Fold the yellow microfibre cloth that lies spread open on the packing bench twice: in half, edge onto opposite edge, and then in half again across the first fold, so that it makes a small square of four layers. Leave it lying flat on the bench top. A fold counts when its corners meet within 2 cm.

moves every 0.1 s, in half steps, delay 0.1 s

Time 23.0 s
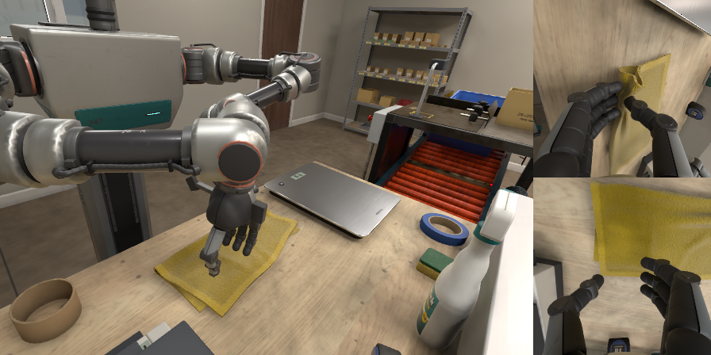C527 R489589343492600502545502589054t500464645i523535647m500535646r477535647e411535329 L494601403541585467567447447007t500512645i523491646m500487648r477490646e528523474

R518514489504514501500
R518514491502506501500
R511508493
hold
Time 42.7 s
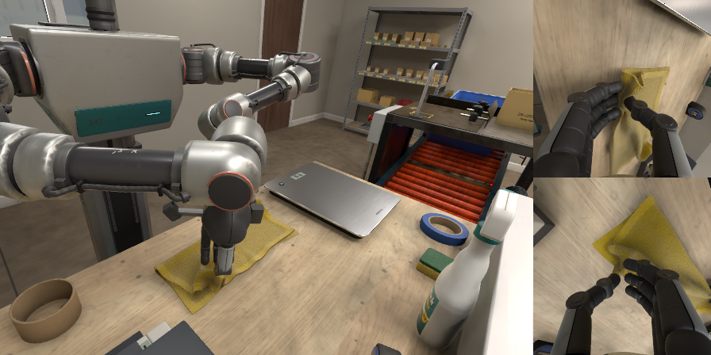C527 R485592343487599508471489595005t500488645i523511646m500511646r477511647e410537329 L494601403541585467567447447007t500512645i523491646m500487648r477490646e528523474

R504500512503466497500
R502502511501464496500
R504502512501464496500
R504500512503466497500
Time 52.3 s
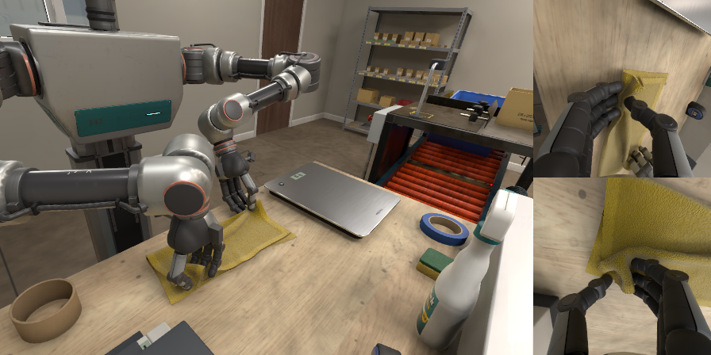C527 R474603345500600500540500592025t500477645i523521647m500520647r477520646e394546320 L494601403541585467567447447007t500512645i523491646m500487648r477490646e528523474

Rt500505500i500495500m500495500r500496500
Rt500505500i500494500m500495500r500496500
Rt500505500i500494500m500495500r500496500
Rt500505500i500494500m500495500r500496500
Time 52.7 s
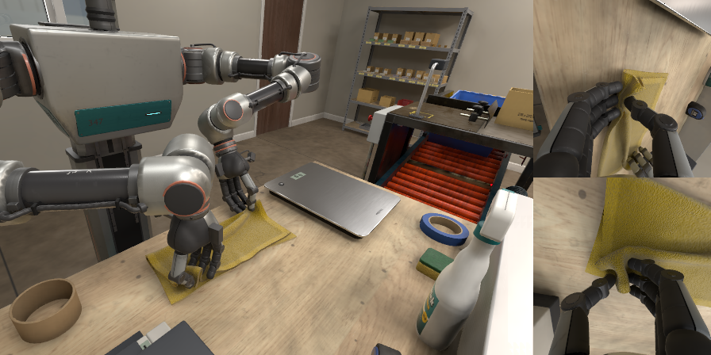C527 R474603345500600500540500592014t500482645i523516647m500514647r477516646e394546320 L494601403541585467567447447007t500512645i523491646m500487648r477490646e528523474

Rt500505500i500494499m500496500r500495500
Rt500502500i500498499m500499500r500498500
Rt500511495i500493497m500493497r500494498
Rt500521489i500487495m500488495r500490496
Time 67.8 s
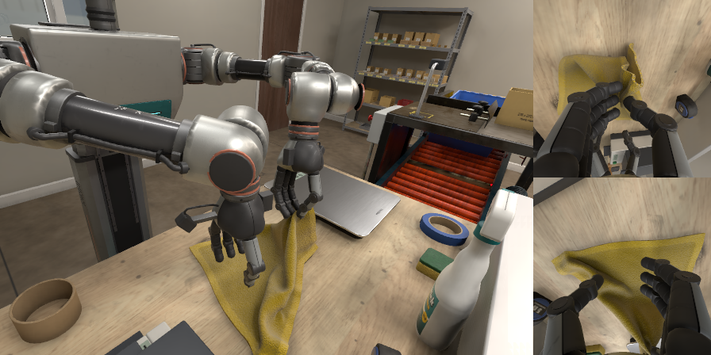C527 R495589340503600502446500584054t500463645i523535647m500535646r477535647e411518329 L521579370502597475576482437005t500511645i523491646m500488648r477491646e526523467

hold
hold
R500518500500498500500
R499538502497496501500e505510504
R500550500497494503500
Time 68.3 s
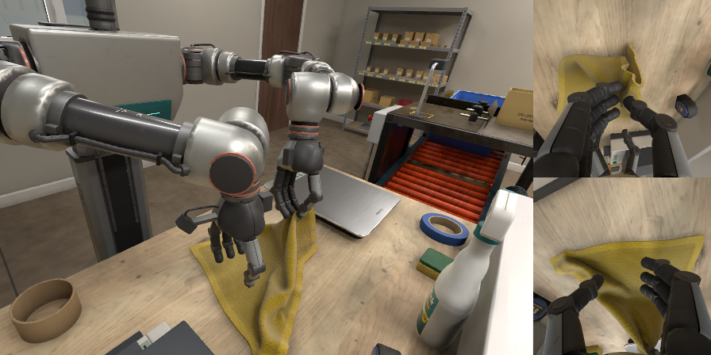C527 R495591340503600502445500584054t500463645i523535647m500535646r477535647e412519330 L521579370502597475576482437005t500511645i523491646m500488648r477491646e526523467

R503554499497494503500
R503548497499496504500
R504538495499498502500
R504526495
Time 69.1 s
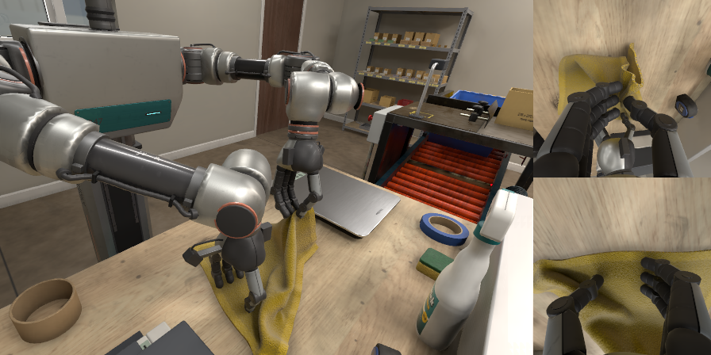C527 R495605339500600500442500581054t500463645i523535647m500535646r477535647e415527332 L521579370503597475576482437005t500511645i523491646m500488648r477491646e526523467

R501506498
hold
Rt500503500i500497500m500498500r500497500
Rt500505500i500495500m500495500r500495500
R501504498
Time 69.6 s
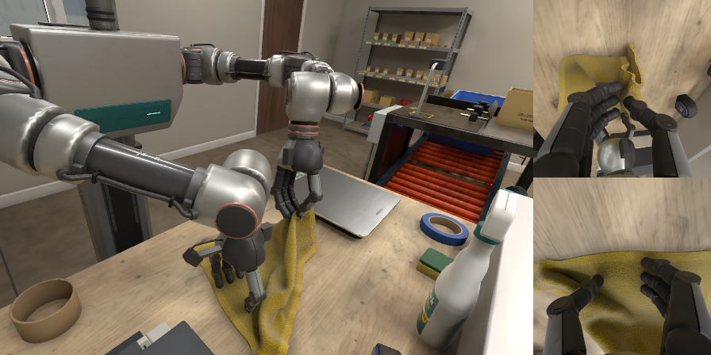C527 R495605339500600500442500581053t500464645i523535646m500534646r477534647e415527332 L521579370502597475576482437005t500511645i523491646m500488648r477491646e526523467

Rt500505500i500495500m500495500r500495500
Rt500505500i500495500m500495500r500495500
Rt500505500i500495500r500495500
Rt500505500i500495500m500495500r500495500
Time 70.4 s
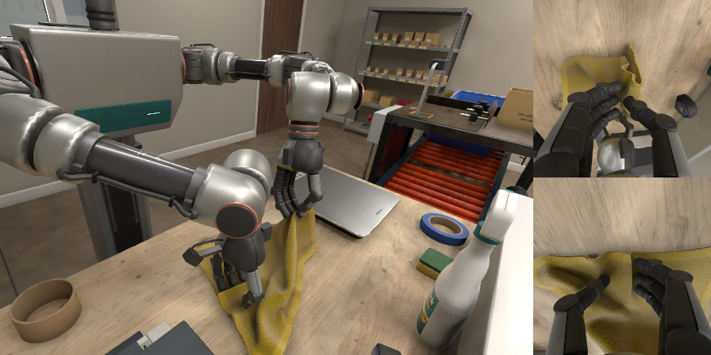C527 R495605339500600500442500581034t500474645i523525646m500525646r477525646e415527332 L521579370502597475576482437005t500511645i523491646m500488648r477491646e526523467

Rt500505500i500496500m500496500r500495500
Rt500505500i500496500m500496500r500495500
Rt500505500i500496500m500496500r500495500
Rt500505500i500496500m500496500r500495500
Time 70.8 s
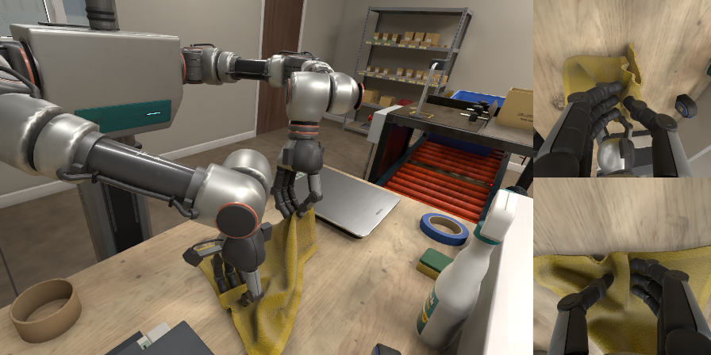C527 R495605339500600500442500581025t500478645i523521646m500521646r477520646e415527332 L521579370502597475576482437005t500511645i523491646m500488648r477491646e526523467

Rt500505500i500496500m500496500r500495500
Rt500505500i500496500m500496500r500495500
Rt500505500i500496500m500496500r500495500
Rt500505500i500496500m500496500r500495500
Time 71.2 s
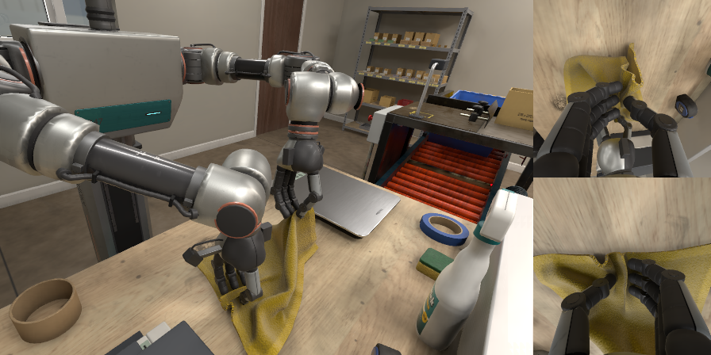C527 R495605339500600500442500581017t500483645i523517646m500517646r477515647e415527332 L521579370502597475576482437005t500511645i523491646m500488648r477491646e526523467

Rt500505500i500496500m500496500r500495500
Ri500496500m500496500
Ri500496500m500496500
Rt500507497i500498499m500497499r500496499
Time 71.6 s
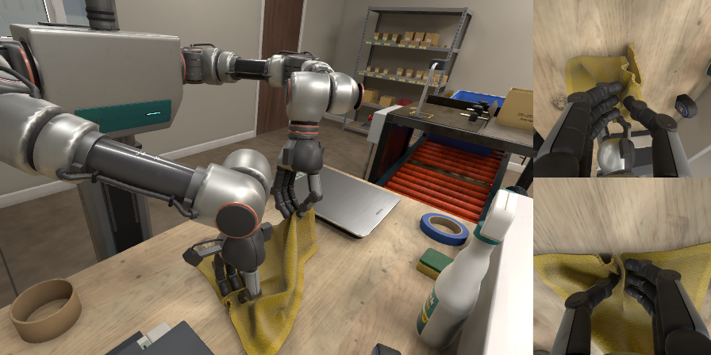C527 R495605339500600500442500581009t500486645i523513646m500513646r477511647e415527332 L521579370502597475576482437005t500511645i523491646m500488648r477491646e526523467

Rt500518491i500492497m500492497r500491496
Rt500525486i500489495m500488495r500487494
Rt500520490i500491497m500490496r500490496
Rt500515492i500495498m500490496r500495498
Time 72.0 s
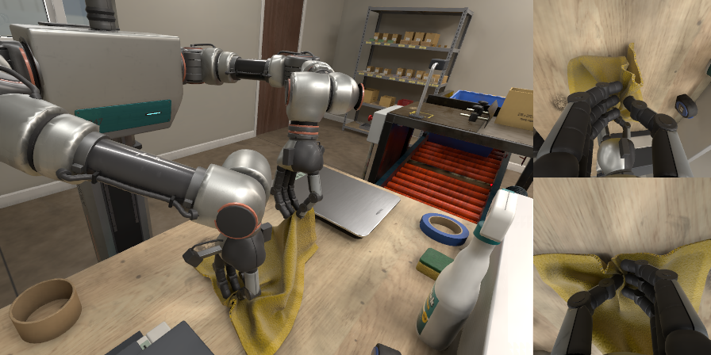C527 R495605339500600500442500581002t500494642i523506644m500513646r477504643e415527332 L521579370502597475576482437005t500511645i523491646m500488648r477491646e526523467

Rt500512494i500498500m500490497r500498500
Rt500510495i500499500m500491497r500499500
Rt500509496r500500501
R501504498t500505497i500503500m500494498r500504501
R503504497t500492501i500512502m500504500r500514503
R504504495t500479502i500520502m500512500r500520502
R504504495t500476502i500520502m500514500r500521502
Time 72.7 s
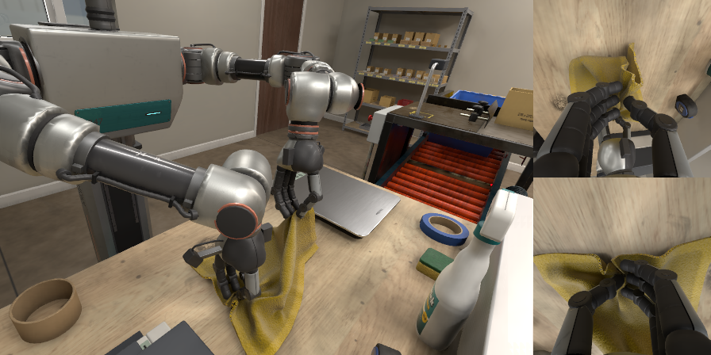C527 R496605339500600500442500581003t500493642i523508644m500514646r477506644e415527332 L521579370502597475576482437005t500511645i523491646m500488648r477491646e526523467

R504504495t500476502i500518501m500515501r500520501
R504504495t500482501i500514501m500512501r500516501
R504504495t500486500m500509500r500513500
R504504495t500491500i500507501m500506500
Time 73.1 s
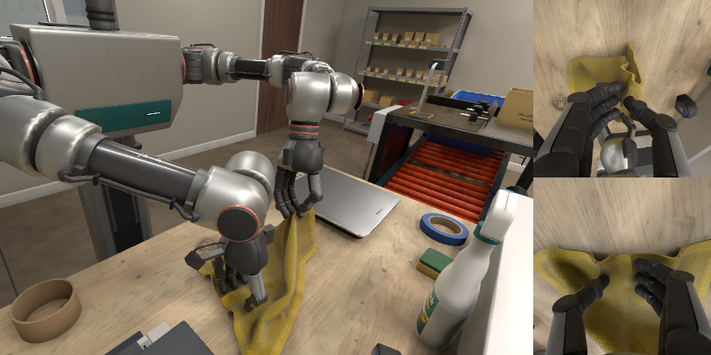C527 R497605338500600500442500581040t500470645i523528646m500528646r477528646e416527333 L521579370502597475576482437005t500511645i523491646m500488648r477491646e526523467

R504506495t500501500i500501500m500501500r500501500
R502506494t500518497i500492499m500491499r500490499
R503504492t500530491i500484497m500483497r500482497
R505506493t500534488i500481496m500481496r500480496
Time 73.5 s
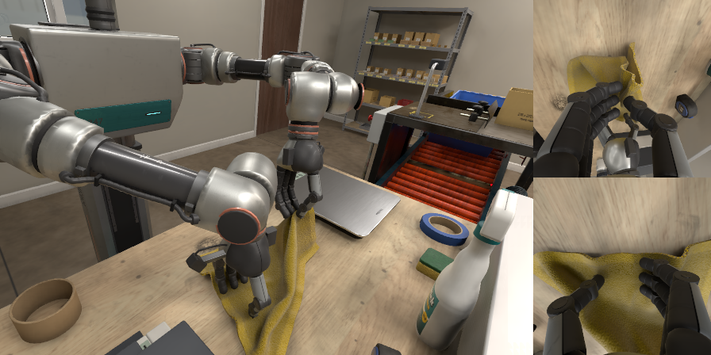C527 R497605337500600500442500581047t500467644i523532646m500531646r477532646e417528334 L521579370502597475576482437005t500511645i523491646m500488648r477491646e526523467

R504504495t500524491i500485497m500485497r500485497
Rt500510498i500491499r500491499
R500500500t500499503i500497501m500495500r500497501
Rt500494505i500501502m500497501r500501502
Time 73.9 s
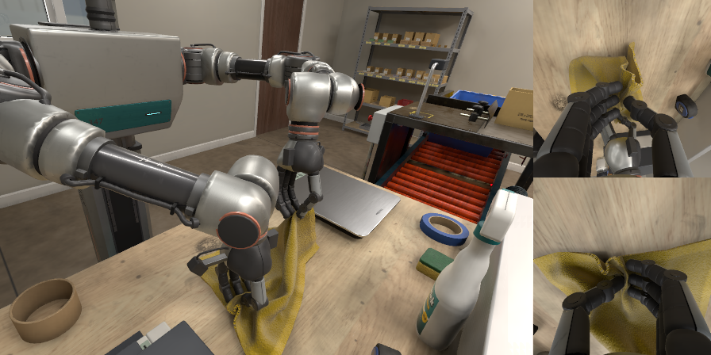C527 R498606335500600500442500581005t500494637i523514643m500517644r477513643e417529334 L521579370502597475576482437005t500511645i523491646m500488648r477491646e526523467

Rt500492505i500502502r500502502
Rt500493504m500499501
Rt500495503m500499501
Rt500496502i500502501r500502501
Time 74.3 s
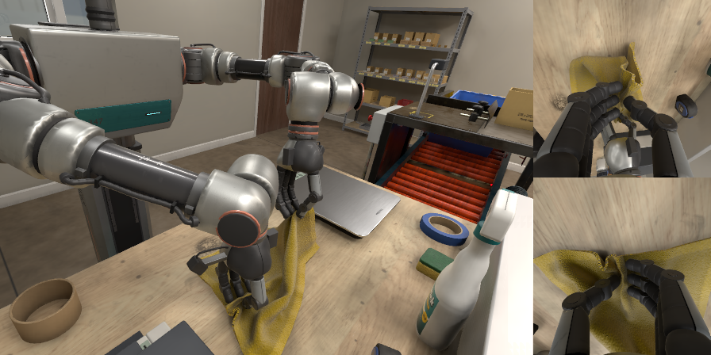C527 R498606336500600500442500581010t500488642i523514645m500515645r477514645e417528334 L521579370502597475576482437005t500511645i523491646m500488648r477491646e526523467

Rm500500501
Rt500497501i500502501
R500502500t500497501i500503501m500501500r500502501
R500496500t500491502i500508502m500507501r500508502
R500490500t500483502i500516502m500516501r500516502
R500486500t500481501i500518501m500519501r500519501
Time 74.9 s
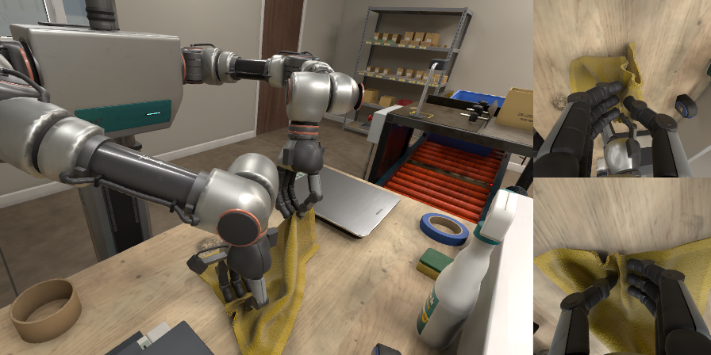C527 R498605336500600500442500581016t500483644i523517646m500516646r477516646e417528334 L521579370502597475576482437005t500511645i523491646m500488648r477491646e526523467

R500484500
R500484500
R500486500
Rt500498500
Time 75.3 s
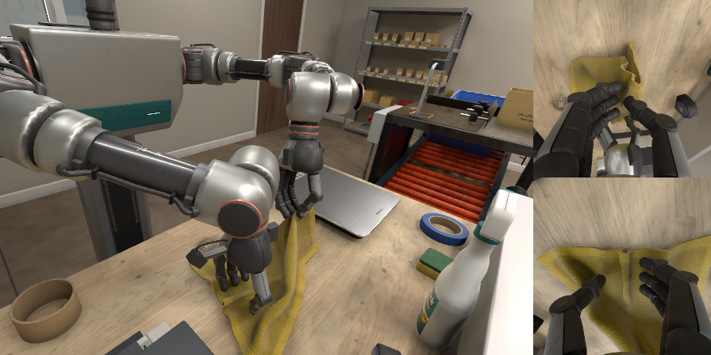C527 R498602336500600500442500581051t500466645i523534647m500534647r477534647e417526334 L521579370502597475576482437005t500511645i523491646m500488648r477491646e526523467

hold
hold
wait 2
R489490513498500499500
R476482528497500497500
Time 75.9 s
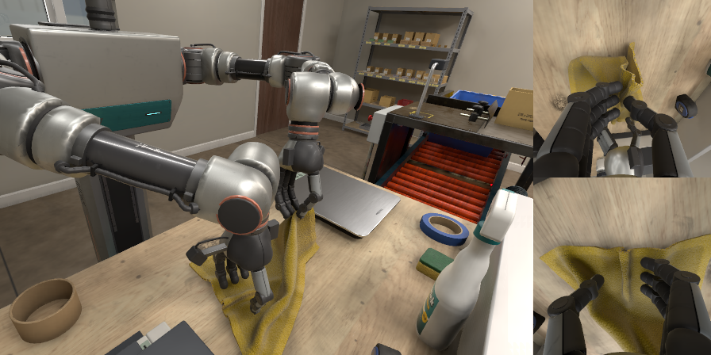C527 R498601336500600500442500581053t500464645i523535647m500535647r477535647e416526333 L521579370502597475576482437005t500511645i523491646m500488648r477491646e526523467

R460480541493500495500
R451484551491500495500
R451498551490500492500
R456512546492500493500
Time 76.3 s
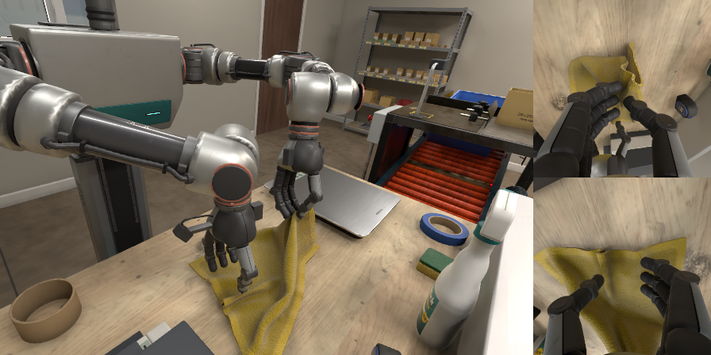C527 R490597344504600495442506581053t500464645i523535647m500535647r477535647e410518328 L521579370502597475576482437005t500511645i523491646m500488648r477491646e526523467

R470524532495500496500
R483532518
R493530508
R497522503
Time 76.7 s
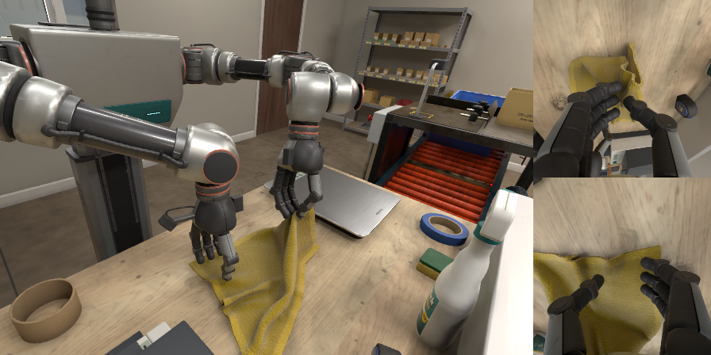C527 R483602351508599490442513581053t500464645i523535647m500535647r477535647e407516326 L521579370502597475576482437005t500511645i523491646m500488648r477491646e526523467

R497512501
R497504503
R492504510m500501500
R488504517i500502500r500501500e501488503
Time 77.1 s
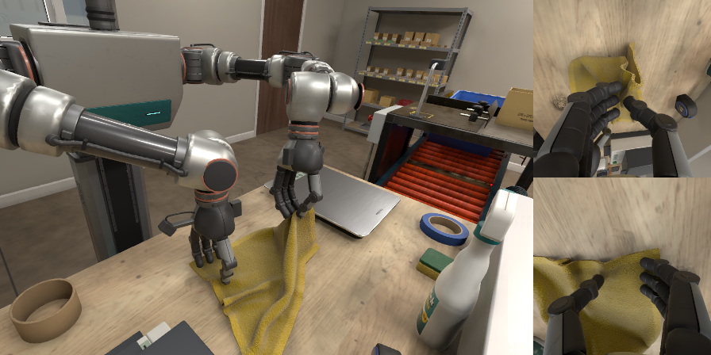C527 R483604352507599490442512581052t500464645i523534647m500534647r477534647e407518326 L521579370502597475576482437005t500511645i523491646m500488648r477491646e526523467

R484504522m500502500e501488503
R483504524m500503500
R481502523i500503500r500502500
R481504523m500503500
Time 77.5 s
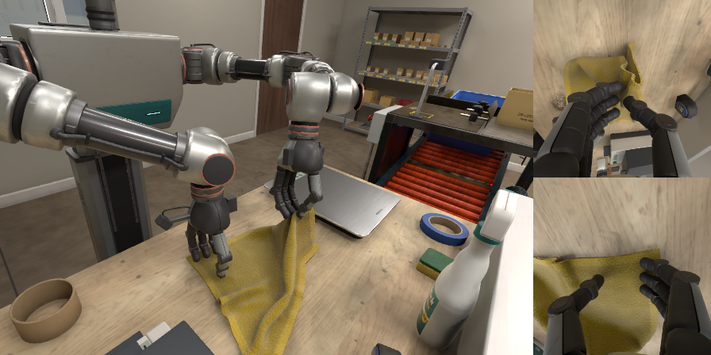C527 R480604356507599490442512581052t500464645i523533646m500533646r477534646e407516326 L521579370502597475576482437005t500511645i523491646m500488648r477491646e526523467

R484504522i500503501m500503500r500503500
R485502520
R489502513i500503501
R496500505
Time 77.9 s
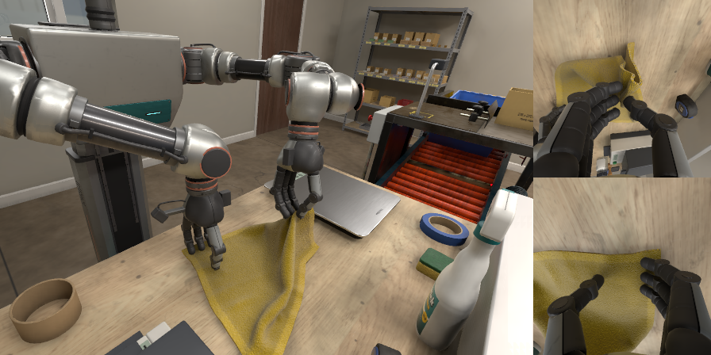C527 R476604361507599490442512581053t500464645i523535646m500535646r477534646e407515326 L521579370502597475576482437005t500511645i523491646m500488648r477491646e526523467

R500488500m500502501r500502501
R504474495
R515460482502500501500i500501500m500500501r500500501
R528454467505500504500i500499500m500498500r500499500
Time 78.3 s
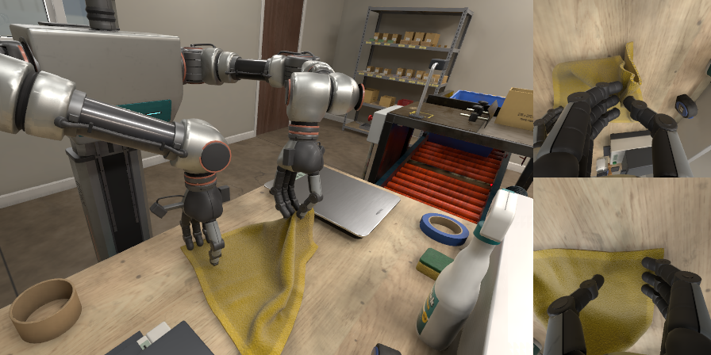C527 R476601361507599490442512581056t500464645i523537647m500537647r477537647e406513326 L521579370502597475576482437005t500511645i523491646m500488648r477491646e526523467

R542466451506500506500
R551484437508500507500i500498500
R552494435509500505500r500499500
R547498442509500505500
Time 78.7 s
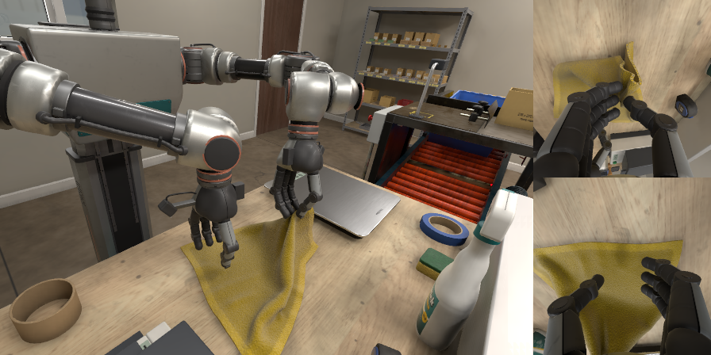C527 R484594351503600495442505581054t500464645i523536647m500536647r477536647e407514327 L521579370502597475576482437005t500511645i523491646m500488648r477491646e526523467

R537500454
R527500465502500501500
R515500480
hold
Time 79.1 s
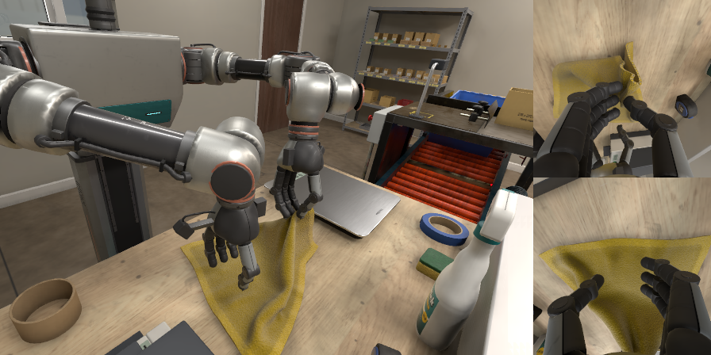C527 R492594341500600500442499581054t500464645i523535647m500536647r477535647e412519330 L521579370502597475576482437005t500511645i523491646m500488648r477491646e526523467

hold
hold
R496512499t500503500i500497500m500497500r500497500
R493526495500498500500t500505500i500495500m500495500r500495500
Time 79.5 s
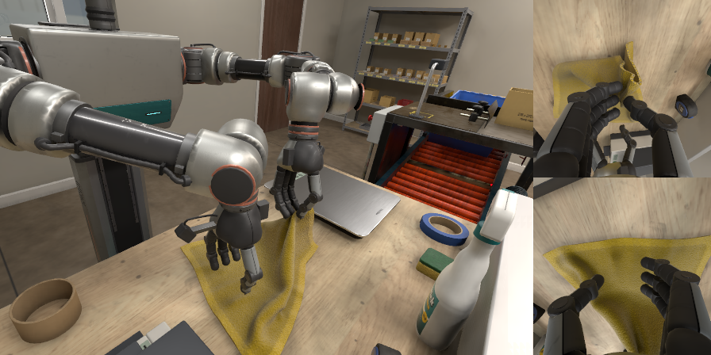C527 R493594340500600500442500581054t500464645i523535647m500535647r477535647e412520330 L521579370502597475576482437005t500511645i523491646m500488648r477491646e526523467

R493536495500496500500i500495500m500495500r500494500
R493538495i500498499m500498499r500498499
R494534498t500512497i500493498m500493498r500493498
R498528499t500503499i500498499m500498499r500498499
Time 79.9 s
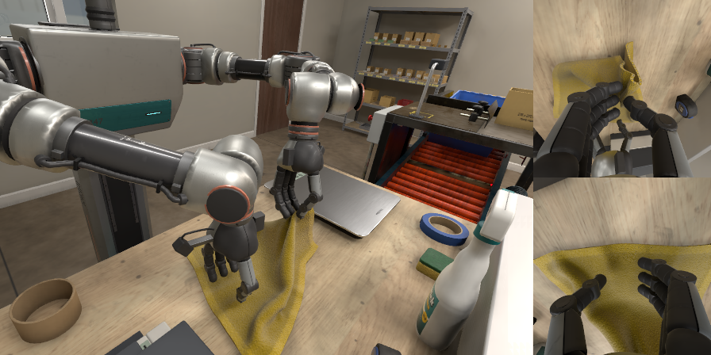C527 R492601339500600500440500580046t500468645i523531647m500531647r477530647e411523329 L521579370502597475576482437005t500511645i523491646m500488648r477491646e526523467

R500520500t500509498i500495500m500495500r500494500
R500512500t500496501i500501501m500501501r500502501
R500506500r500502501
Ri500502501
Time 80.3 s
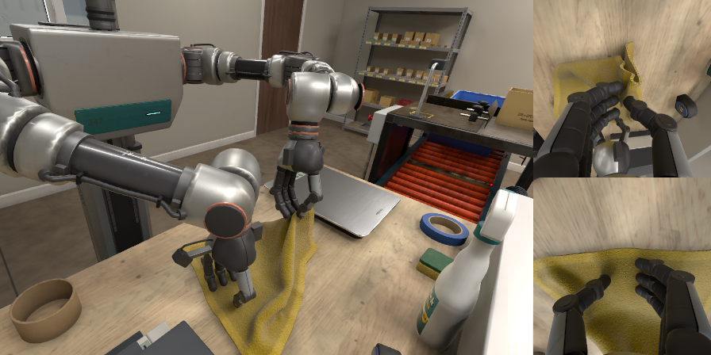C527 R491605339500600500440500580035t500474644i523527646m500527646r477526646e412526329 L521579370502597475576482437005t500511645i523491646m500488648r477491646e526523467

Rt500496501i500503500r500503500
Rt500496501i500503501m500502501
Rt500501501i500498501m500499501r500498501
Rt500504500i500496500m500496500r500496500
Rt500505500i500495500m500495500
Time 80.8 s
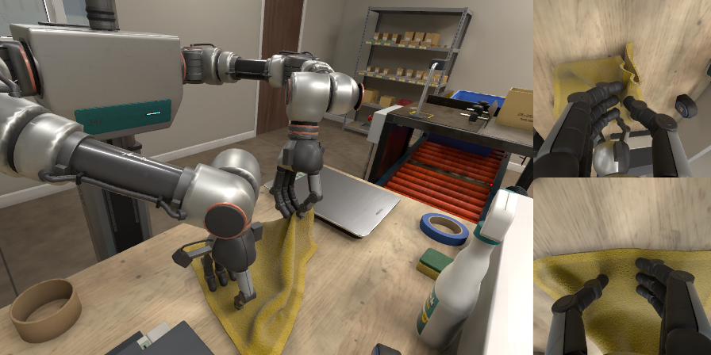C527 R491605339500600500440500580039t500471645i523527647m500527647r477528647e412526329 L521579370502597475576482437005t500511645i523491646m500488648r477491646e526523467

Rt500505500i500495500m500495500r500495500
R501504498t500505500i500495500m500495500r500495500
Rt500505500i500495500m500495500
Rt500505500i500495500m500495500r500495500
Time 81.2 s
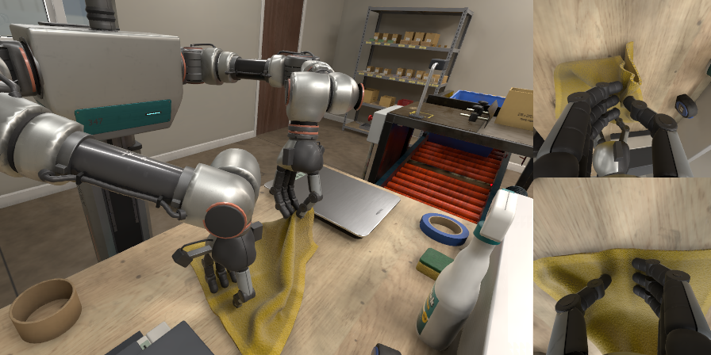C527 R491605339500600500440500580029t500476645i523522646m500522647r477522646e412526329 L521579370502597475576482437005t500511645i523491646m500488648r477491646e526523467

Rt500505500i500495500m500495500r500495500
Rt500505500i500495500m500495500
Rt500505500i500495500m500495500r500495500
Rt500505500i500495500m500495500r500495500
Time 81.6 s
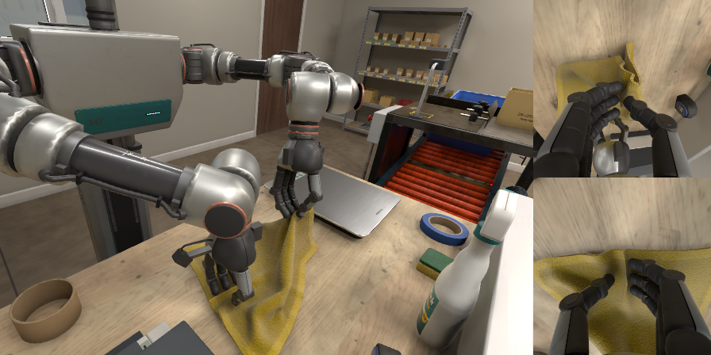C527 R491605339500600500440500580019t500480645i523517646m500517647r477518646e412526329 L521579370502597475576482437005t500511645i523491646m500488648r477491646e526523467

Rt500505500i500496500m500495500r500495500
Rt500505500i500496500m500495500r500495500
Rt500505500i500496500m500495500r500495500
Rt500506498i500497499m500496499r500497499
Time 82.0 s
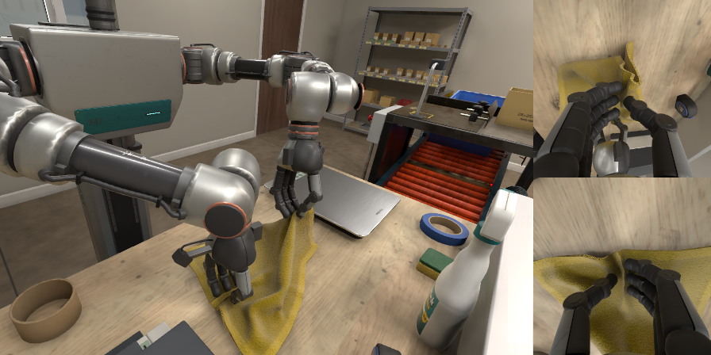C527 R491605339500600500440500580010t500485645i523512646m500513647r477513647e412526329 L521579370502597475576482437005t500511645i523491646m500488648r477491646e526523467

Rt500518491i500491496m500490496r500491496
Rt500527485i500486494m500485493r500486494
Rt500521489i500489496m500488495r500489496
Rt500516491i500494498m500488495r500494498
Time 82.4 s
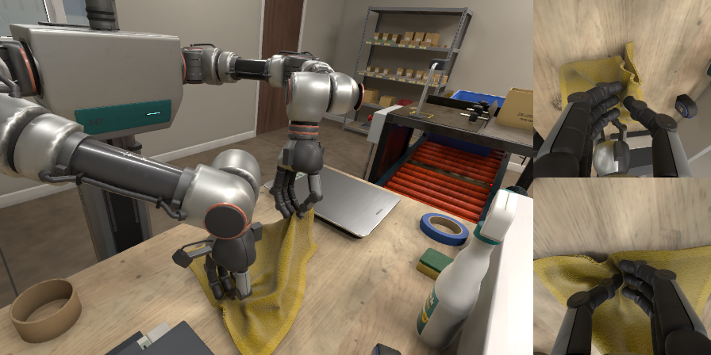C527 R491605339500600500440500580000t500494642i523503643m500511646r477503643e412526329 L521579370502597475576482437005t500511645i523491646m500488648r477491646e526523467

Rt500512494i500499500m500488496r500499500
Rt500509496i500501501m500489497r500501501
Rt500507497i500502501m500490497r500503501
Rt500505498i500503502m500491498r500503502
Rt500503499i500503502m500492498r500504502
Rt500502500i500503502m500493498
Rt500501500i500503501m500494498r500503501
Rt500500501r500503501
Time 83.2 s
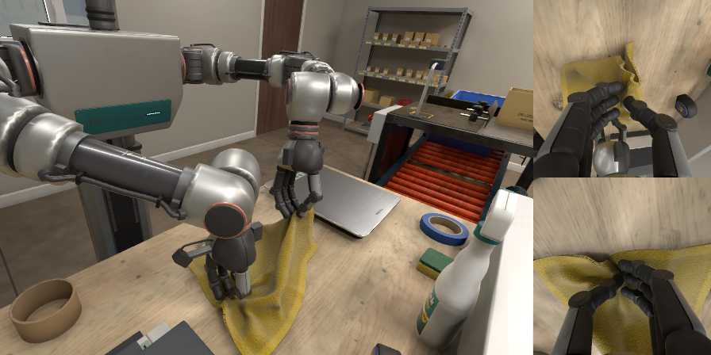C527 R491605339500600500440500580001t500493643i523504645m500512647r477505645e412526329 L521579370502597475576482437005t500511645i523491646m500488648r477491646e526523467

Rt500499500i500502501m500495498
Rt500499501i500502501m500496499r500502501
Rt500498501r500502501
Ri500502501
Rt500498501
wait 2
R500496500
R500486500
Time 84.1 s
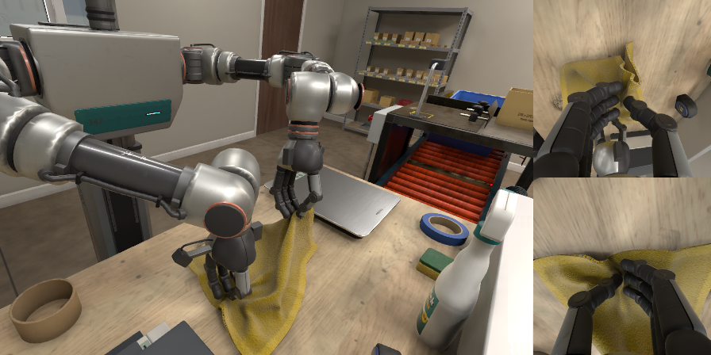C527 R491605339500600500440500580002t500492644i523507646m500511647r477507646e412526329 L521579370502597475576482437005t500511645i523491646m500488648r477491646e526523467

R501478498
R502472501
R501470503m500499500
R501470503
